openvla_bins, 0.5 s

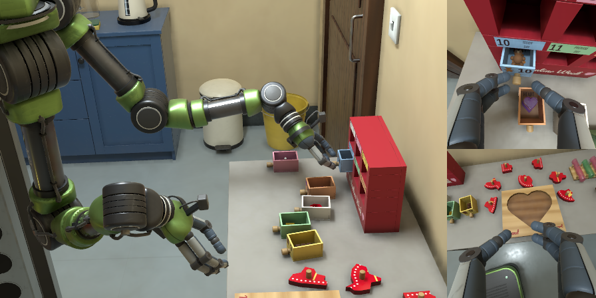R -11 208 1087, 69 65 33, -6 50 -87, 32, tips 0 -25 145, 12 24 146, -12 24 146. L 297 31 1567, 72 61 34, -2 50 -87, 34, tips 0 25 144, 12 -26 146, -12 -26 146. Base. Camera 920, -6 -87 -50

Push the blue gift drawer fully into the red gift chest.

128 128 128 128 128 128 65 128 128 128 128 128 128 128 128 128 148 127 127 128 128 128 73 128 132 129 128 126 129 128 126 129 128 128 128
